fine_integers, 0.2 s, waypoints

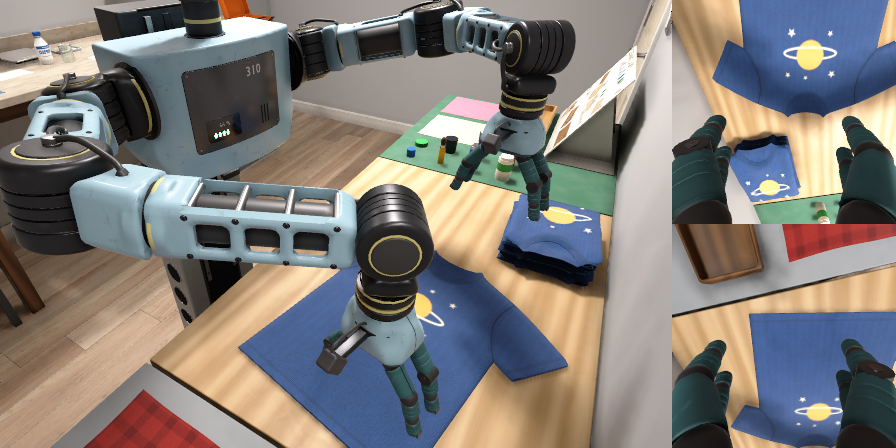R 573 -188 140, 0 0 -100, -100 4 0, 112, tips 19 -66 131, 19 66 131, -19 66 131, -19 -66 131. L 557 163 231, 0 0 -100, -100 4 0, 112, tips 19 66 131, 19 -66 131, -19 -66 131, -19 66 131. Base. Camera 728 -447 584, -52 62 -58, 76 65 0
57333,-18835,14026,21737,-22645,-11,11170,1856,-6590,13114,1857,6574,13120,-1857,6573,13120,-1857,-6573,13120,55665,16287,23135,-21730,22683,32,11170,1858,6610,13105,1857,-6606,13105,-1857,-6606,13105,-1857,6614,13102,0,0,0

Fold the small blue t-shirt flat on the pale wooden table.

57186,-18814,14062,21730,-22643,-16,11170,1856,-6583,13117,1857,6567,13123,-1857,6567,13123,-1857,-6567,13123,55673,16298,23128,-21727,22680,38,11170,1858,6610,13104,1857,-6606,13105,-1857,-6606,13105,-1857,6614,13102,-12,-11,1
